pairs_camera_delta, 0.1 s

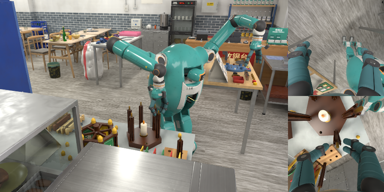R 77 86 1225, 1 91 42, 75 -28 60, 35, tips 0 -26 145, 12 26 146, -12 26 146. L 722 -221 1510, 0 92 39, -82 22 -52, 126, tips 0 75 145, 12 -74 147, -12 -74 147. Base. Camera 756, 0 -92 -39

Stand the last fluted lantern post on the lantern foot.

R: position x=+2 y=-21 z=-17 rotation rx=-0.2 ry=+1.5 rz=+0.8 grip=-1 thumb thumb_x=+0 thumb_y=+0 thumb_z=+0 index index_x=+0 index_y=+0 index_z=+0 middle middle_x=+0 middle_y=+1 middle_z=+0 | L: position x=+0 y=+0 z=+0
